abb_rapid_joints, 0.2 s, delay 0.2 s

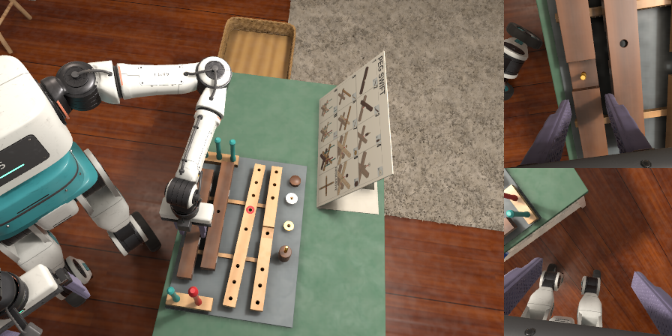R joints 115 21 -92 90 -67 97 -110, 436 -61 328, 0 0 -100, 0 -100 0, 128. L joints 75 66 -92 120 77 -79 8, 373 285 60, 0 0 -100, 73 68 0, 49. Torso joints 373. Base. Camera 766 149 1172, -35 31 -88, 63 78 2
T_ROB_R: MoveAbsJ [114.9,21.2,-91.7,90.4,-66.7,97.0,-109.6], vmax, fine, tool0;
T_ROB_R: g_MoveTo 128.0;
T_ROB_L: MoveAbsJ [74.9,65.9,-92.2,119.6,76.8,-79.2,7.8], vmax, fine, tool0;
T_ROB_L: g_MoveTo 49.5;
Set_torso [373.3];
Set_base [0.0,0.0,0.0];

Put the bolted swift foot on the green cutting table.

T_ROB_L: MoveAbsJ [72.2,65.0,-93.4,118.5,73.5,-76.5,8.3], vmax, fine, tool0;
